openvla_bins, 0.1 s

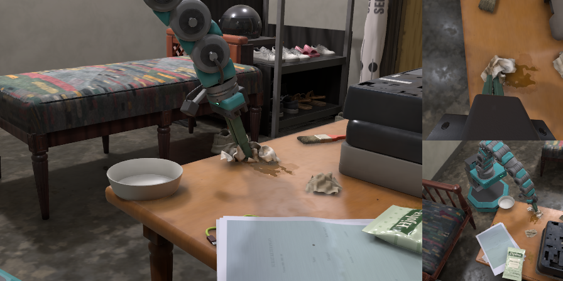R 70 22 1035, 33 82 46, 49 26 -83, 3. Camera 355, 1 -95 -31

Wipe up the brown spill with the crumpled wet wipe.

126 126 132 134 132 118 16
